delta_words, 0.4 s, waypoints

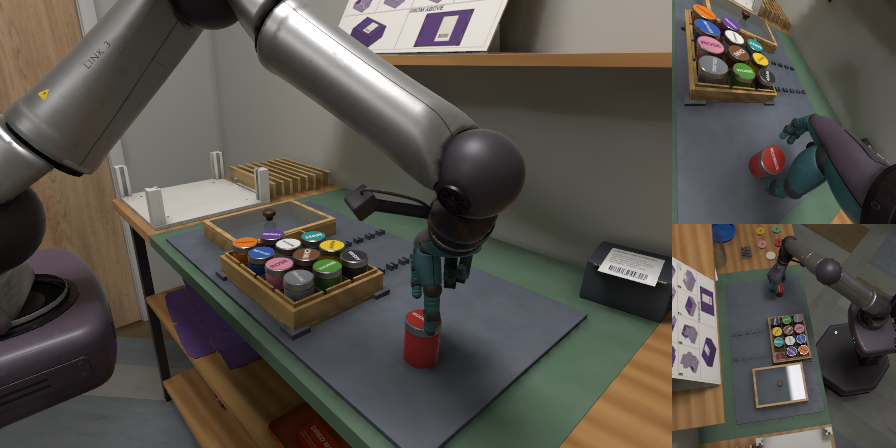R 117 300 466, 0 100 0, 9 0 100, 64, tips 15 7 125, 24 87 126, 6 86 125, -10 40 66, -22 39 60. Base. Camera 394, 0 37 93, 100 1 0

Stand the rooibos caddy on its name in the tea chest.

R left 1 down 26 away 1 tipaway 0 close 12t500506500i500495500m500492500r500500500l500500499 B500500500
